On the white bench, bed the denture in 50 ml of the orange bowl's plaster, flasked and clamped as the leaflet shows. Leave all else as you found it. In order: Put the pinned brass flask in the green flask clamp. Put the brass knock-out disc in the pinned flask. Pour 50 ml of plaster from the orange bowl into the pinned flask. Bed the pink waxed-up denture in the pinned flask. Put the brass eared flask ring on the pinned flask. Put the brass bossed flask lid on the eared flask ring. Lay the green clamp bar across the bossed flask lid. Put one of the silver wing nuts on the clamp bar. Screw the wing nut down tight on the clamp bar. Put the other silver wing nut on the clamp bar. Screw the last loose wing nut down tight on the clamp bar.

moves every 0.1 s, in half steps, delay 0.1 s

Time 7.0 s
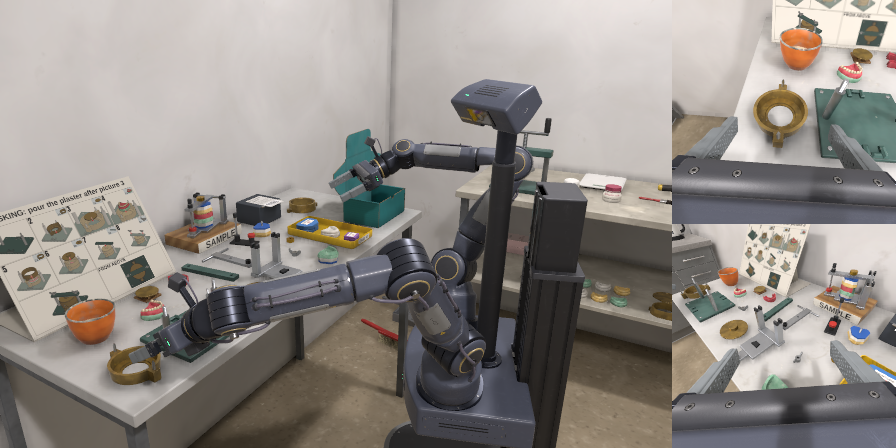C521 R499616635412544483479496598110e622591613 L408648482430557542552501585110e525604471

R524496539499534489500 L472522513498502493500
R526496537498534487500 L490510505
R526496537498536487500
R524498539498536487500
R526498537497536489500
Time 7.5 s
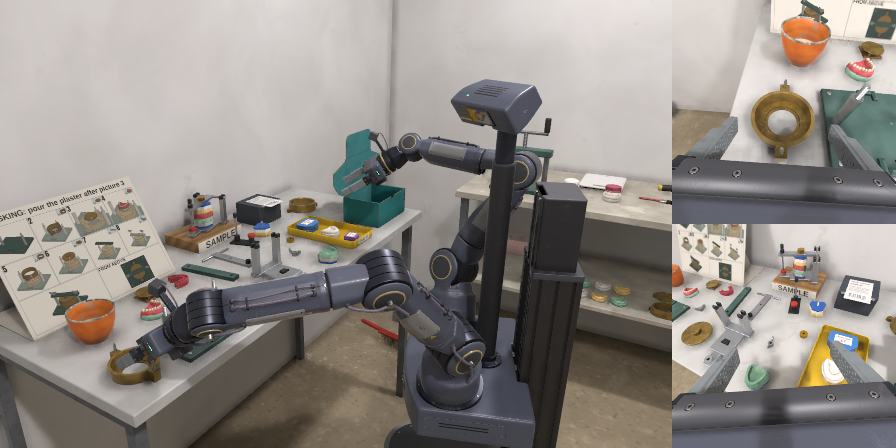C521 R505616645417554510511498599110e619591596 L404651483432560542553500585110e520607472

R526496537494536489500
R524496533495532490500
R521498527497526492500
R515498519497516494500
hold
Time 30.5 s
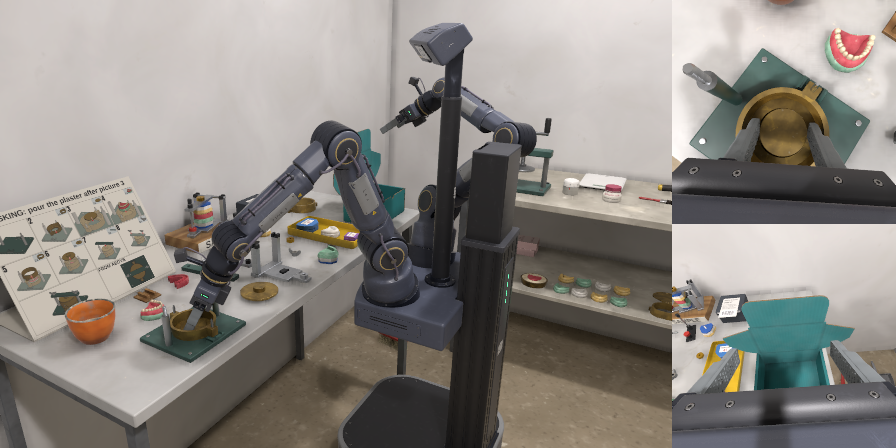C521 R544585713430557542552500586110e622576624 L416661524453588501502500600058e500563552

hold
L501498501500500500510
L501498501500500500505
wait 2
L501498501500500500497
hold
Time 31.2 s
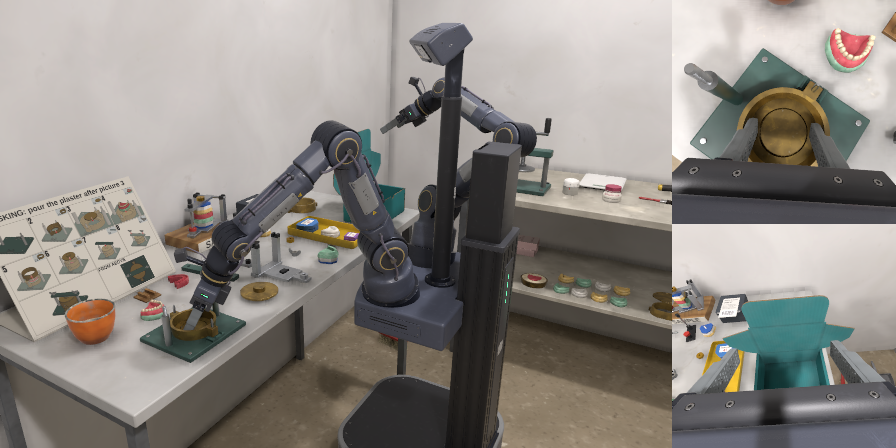C521 R544585713430557542552500586110e622576624 L416661524454589501502500600061e500563552

hold
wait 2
L504478501
L510458501500500500470
L507436501499506504500
L497426503498512509500
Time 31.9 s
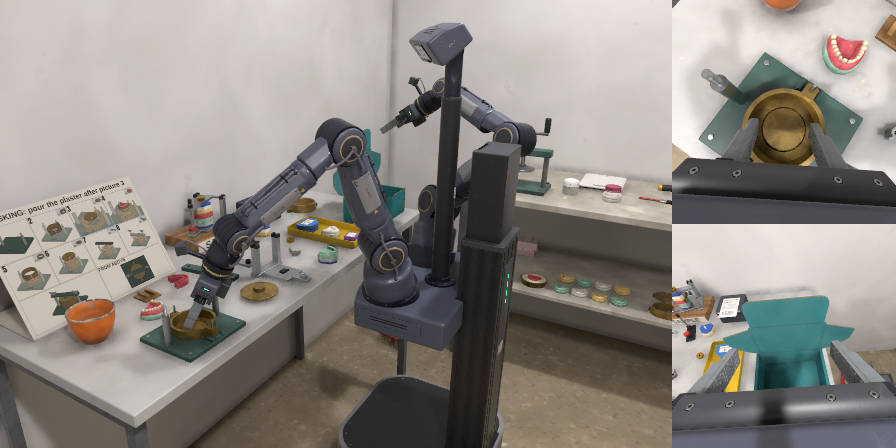C521 R544585713430557542552500586110e622576624 L417654523453588501504501600061e504561553

L472422504498518514500
L444428505497522519500
L420444505497524519500
L408460506497524519500
L401474507498524520500e445532474
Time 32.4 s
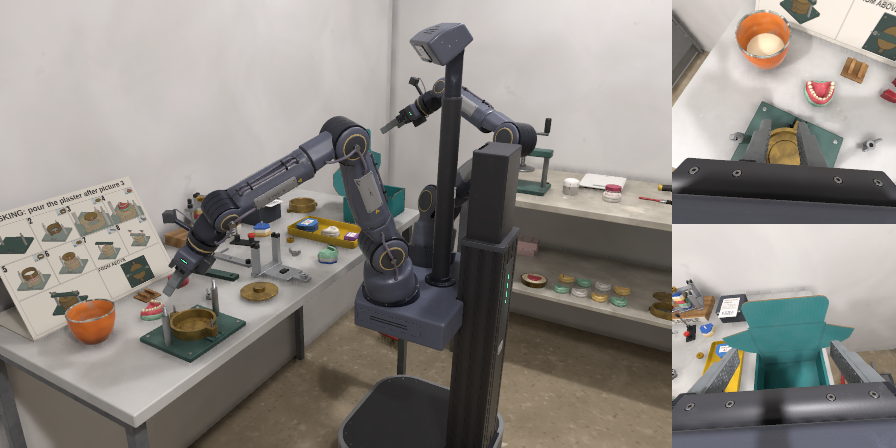C521 R544585713430557542552500586110e622576624 L401637524441580509523505597031e501563552

L403486509499524518500
L404500510501524520500
L407510513501522520500
L427520512501518517500
L450522511502514513500
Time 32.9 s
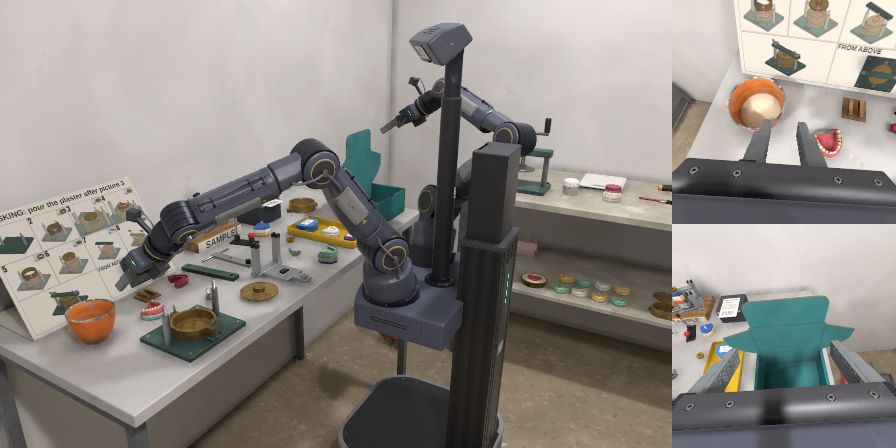C521 R544585713430557542552500586110e622576624 L377638527432570523541510591031e485575545

L476514505500508508500
L494504503
hold
hold
hold
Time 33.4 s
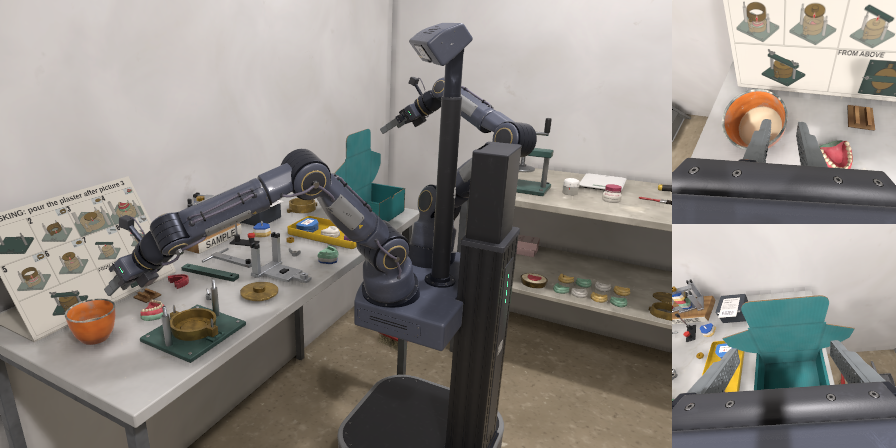C521 R544585713430557542552500586110e622576624 L373640528431567525544511589031e482577543

hold
L492520506
L479540511
L470548516501500499500
L468540514
L470536516
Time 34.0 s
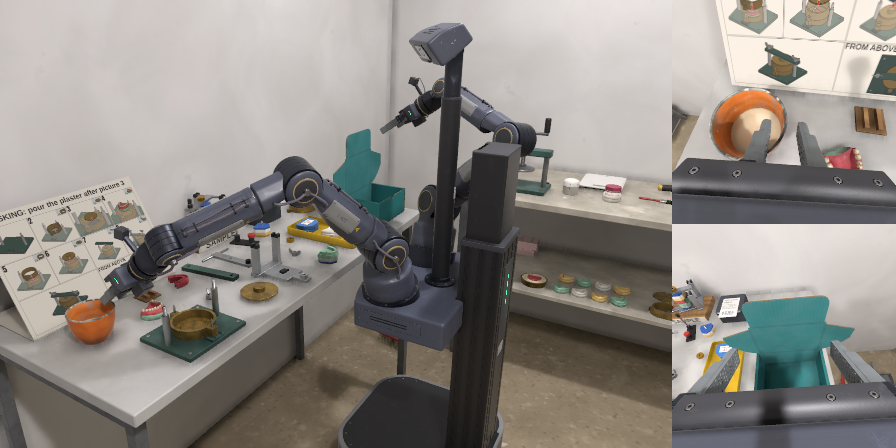C521 R544585713430557542552500586110e622576624 L368649530431568526544511589031e476583543

L472528513
L483516506
L496504502
hold
L501496501500500500469
hold
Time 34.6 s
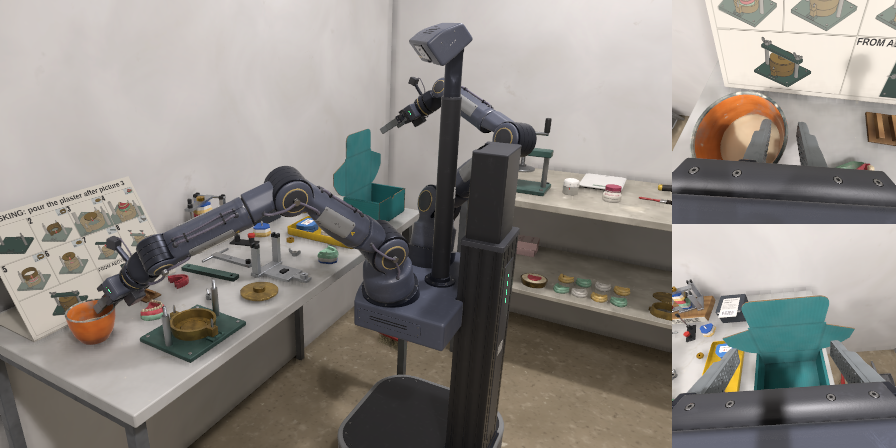C521 R544585713430557542552500586110e622576624 L363654532431568526544511589031e473587543

hold
hold
hold
hold
hold
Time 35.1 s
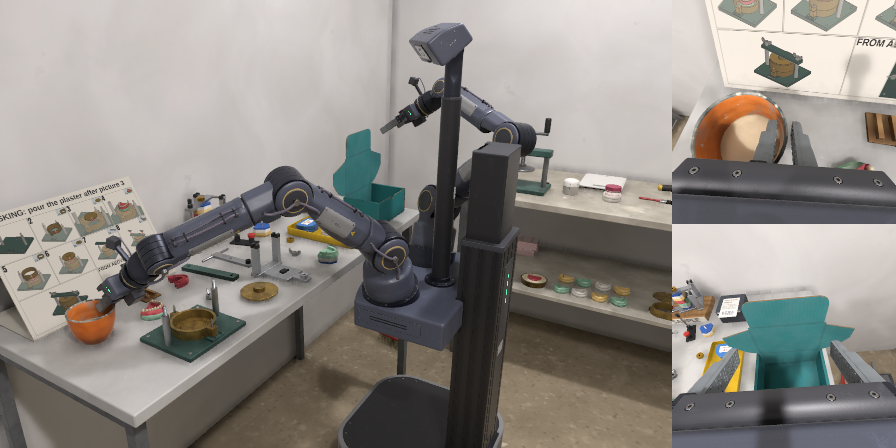C521 R544585713430557542552500586110e622576624 L363654531431568526544511589008e473587543

hold
L503498503
hold
hold
L503478503499500499500
L504456501
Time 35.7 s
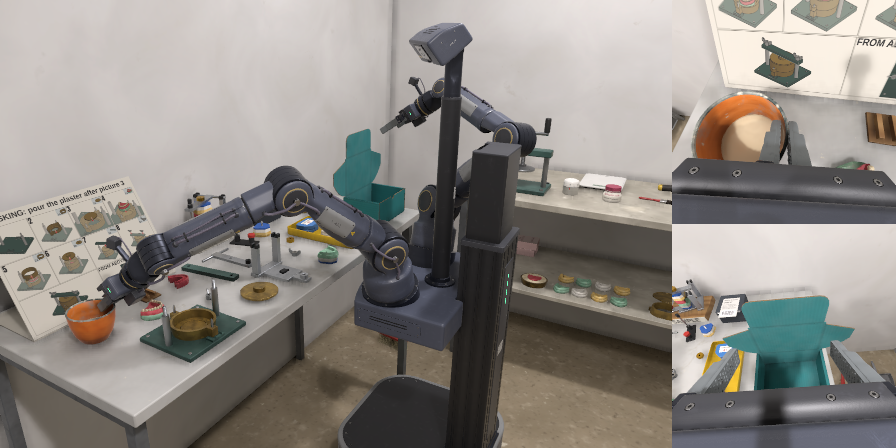C521 R544585713430557542552500586110e622576624 L364653532432568526544510589008e473586543

L506430500499500499500
L513416498496502496500
L521406498496504496500
L531408499497504494500
L544416497497502494500
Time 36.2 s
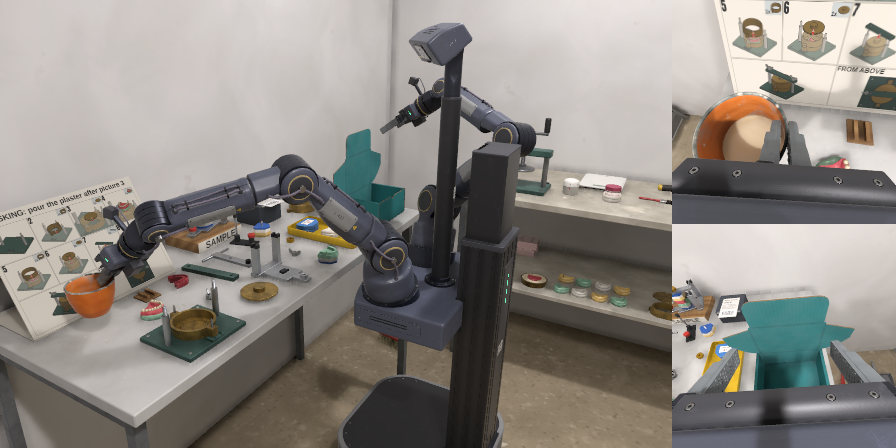C521 R544585713430557542552500586110e622576624 L368632531435572525546511588008e477580547

L555424496497502494500
L572438493497502494500
L582452493497504494500
L590470493497504494500
L592486492495504493500
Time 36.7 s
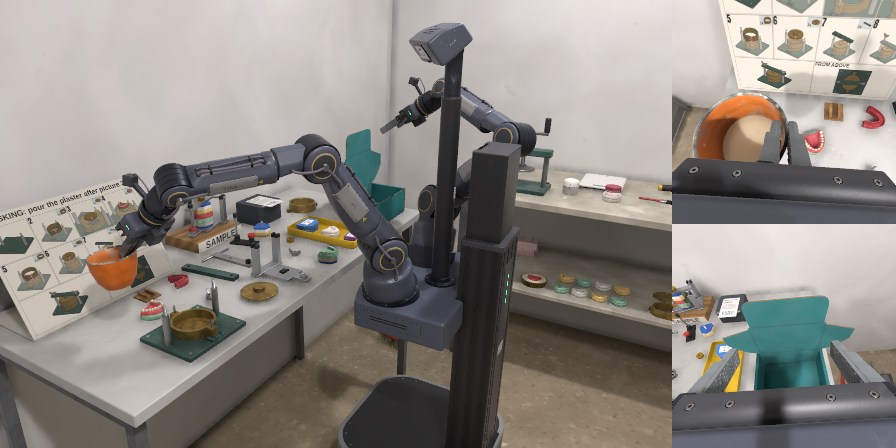C521 R544585713430557542552500586110e622576624 L386618530439576525549510587008e492568550

L596500493495504493500
L595508494495504493500
L592518494496502496500
L590526496496502496500
L588532496495504493500
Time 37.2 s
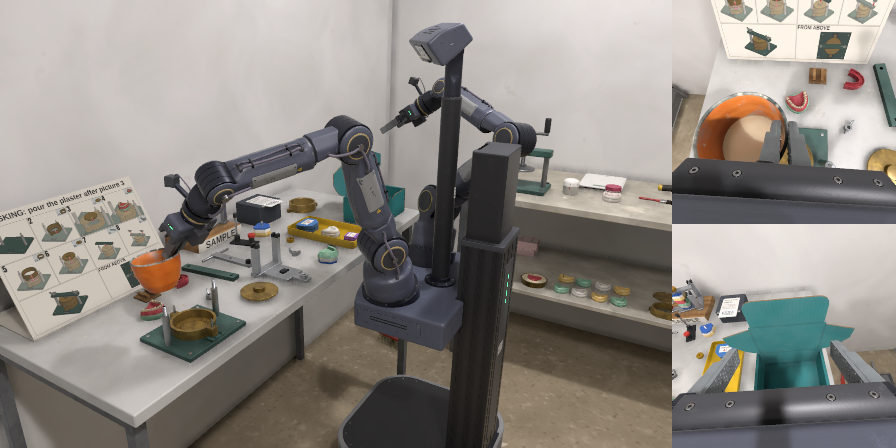C521 R544585713430557542552500586110e622576624 L411622528444579524551511585008e509559554

L585536496495504493500
L581544501495502493500
L570546504497502494500
L544544508497502494500
L520536510495502493500
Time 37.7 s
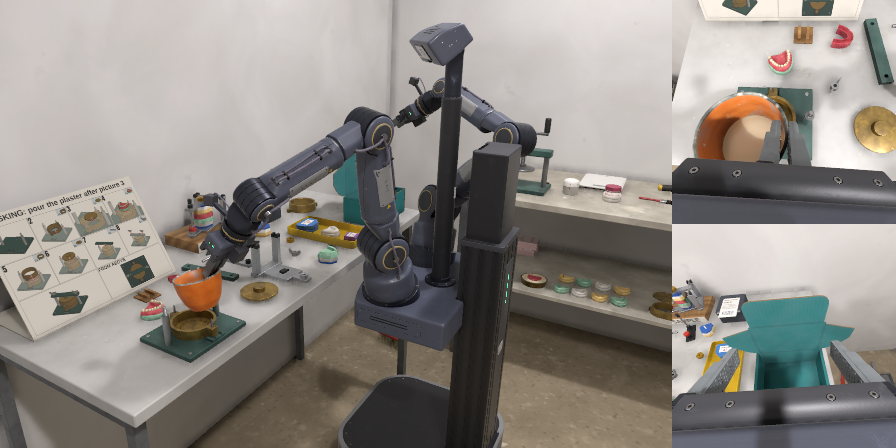C521 R544585713430557542552500586110e622576624 L429634528449583523554510584008e518556558

L508524510492502488500
L503510506488500481500
L501502501483500474500
L500502500480500471500
L500502500480500471500
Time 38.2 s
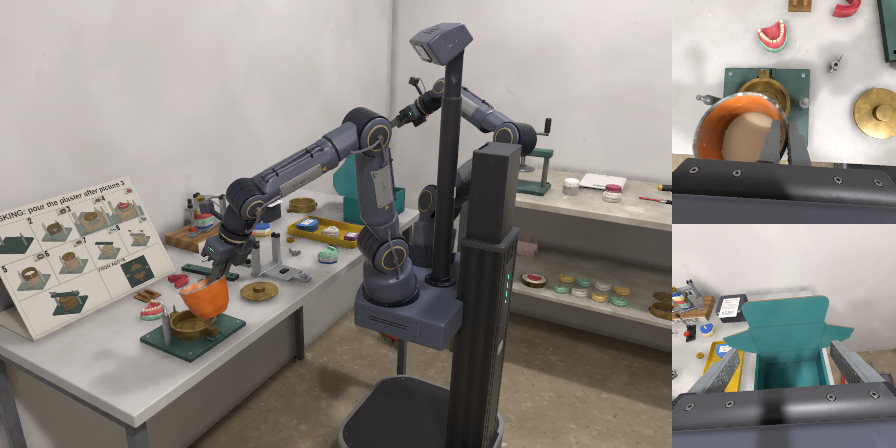C521 R544585713430557542552500586110e622576624 L430638529467593513556509582008e515557556

L501502501482500473500
L500502503485500478500
L499500501489500485500
hold
L501498501497502497500
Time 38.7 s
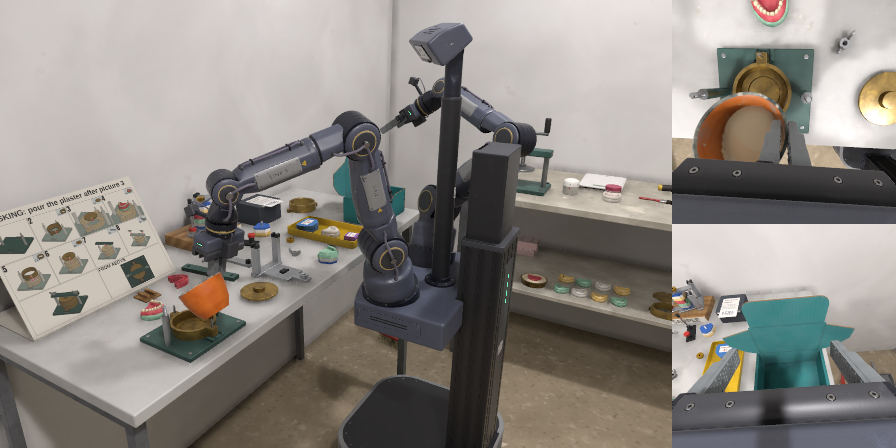C521 R544585713430557542552500586110e622576624 L430639529484599502557508582008e510559555

hold
hold
hold
hold
hold
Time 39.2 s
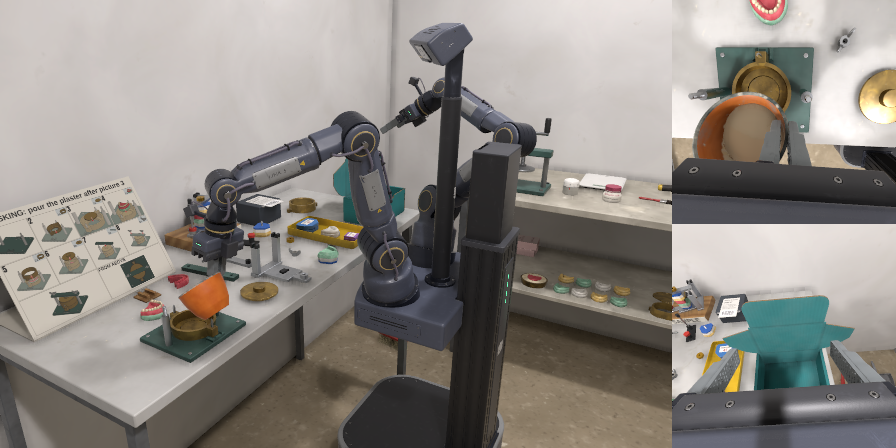C521 R544585713430557542552500586110e622576624 L430639529484599502558508581008e510559555

L500496503494500495500
L499498501488500486500
L497500503484500480500
L497502503483500477500
L496502504482500475500
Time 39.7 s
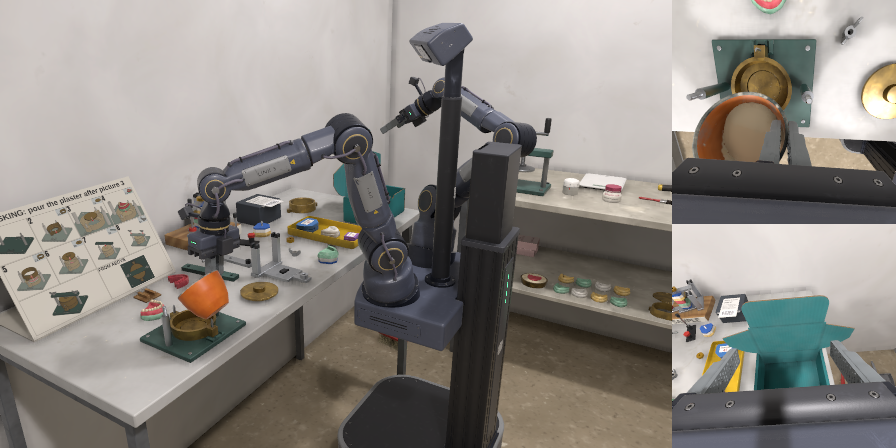C521 R544585713430557542552500586110e622576624 L430639529498600492559508580008e504561554

L496502504483500474500
L497502503485500478500
L497502503488500481500e467516494
L500500503492500488500
hold
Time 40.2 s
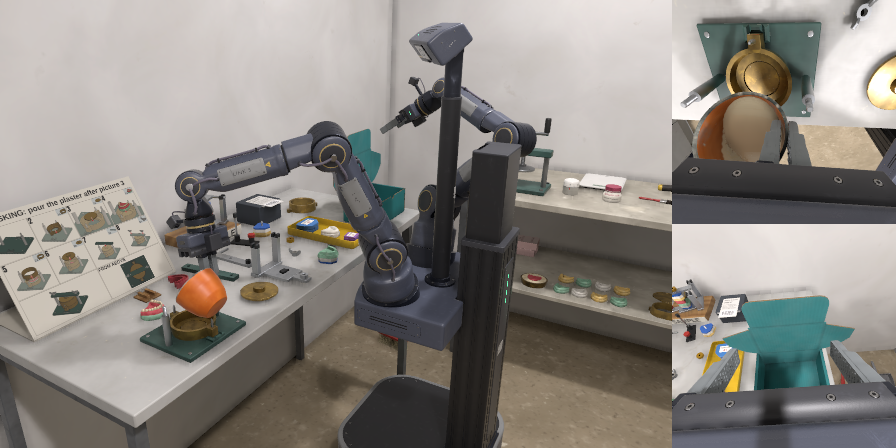C521 R544585713430557542552500586110e622576624 L428640530517597481560506580008e494565553

L501496501497500497500
hold
L500498503497500497500
hold
L501498501497500497500
